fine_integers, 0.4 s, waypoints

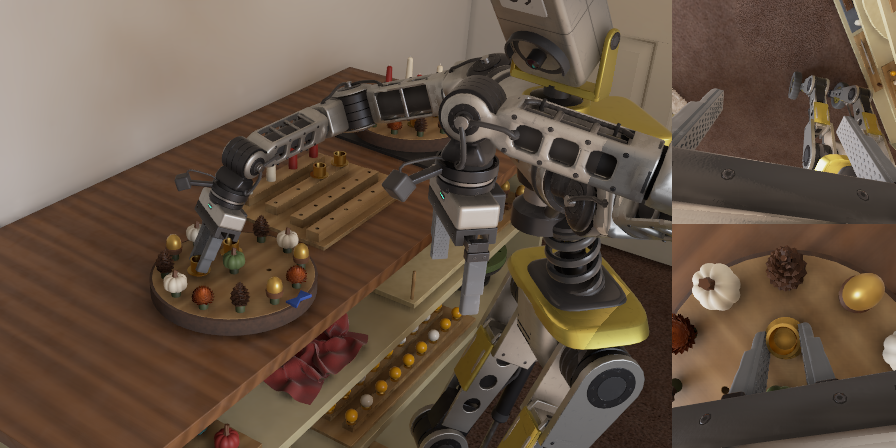R 578 -204 64, 41 12 -91, 27 -96 0, 28. L 296 341 356, 0 0 -100, 0 -100 0, 110. Base. Camera 608 1184 914, -17 -86 -49, -98 18 3
57790,-20426,6377,-29812,-4055,-6611,2840,29561,34114,35574,31415,-2,0,11000,0,0,0

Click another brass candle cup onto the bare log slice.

57811,-20427,4619,-29808,-4057,-6609,0,29561,34106,35575,31417,-2,-1,11000,-1,-3,1
